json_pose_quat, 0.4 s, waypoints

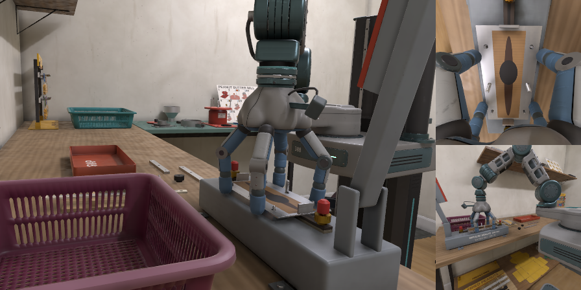R 501 248 79, 0 0 -100, 59 -81 0, 123, tips 0 -71 157, 72 0 158, 0 71 158, -72 0 158. Camera 871 663 230, -54 -83 -15, -84 54 3
{"arm": {"position": [0.501, 0.248, 0.079], "rotation": [0.001, 0.950, 0.312, -0.001], "gripper": 0.123, "thumb": [0.000, -0.071, 0.157], "index": [0.072, 0.000, 0.158], "middle": [0.000, 0.071, 0.158], "ring": [-0.072, 0.000, 0.158]}}

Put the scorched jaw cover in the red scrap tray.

{"arm": {"position": [0.501, 0.248, 0.090], "gripper": 0.092, "thumb": [0.000, -0.052, 0.157], "index": [0.048, 0.000, 0.156], "middle": [0.000, 0.046, 0.157], "ring": [-0.047, 0.000, 0.157]}}
